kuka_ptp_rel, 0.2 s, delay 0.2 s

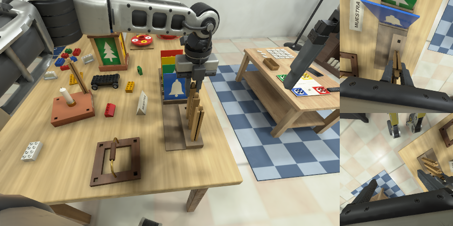R joints 126 46 -98 111 -60 98 -115, 366 -171 1111, 0 0 -100, 0 100 0, 110. L joints 100 17 -105 77 -78 80 80, 506 58 934, 0 0 -100, 37 -93 0, 20. Torso joints 387. Base. Head 16 48. Camera 116 22 1258, 64 18 -74, 28 -96 0

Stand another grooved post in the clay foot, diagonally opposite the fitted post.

R: PTP_REL {A1 -0.01, A2 -0.06, A3 0.00, A4 -0.04, A5 0.00, A6 0.00, A7 0.01}
L: PTP_REL {A1 2.62, A2 2.10, A3 1.42, A4 1.05, A5 1.91, A6 3.01, A7 -0.42}
L: GRIP(11.6)
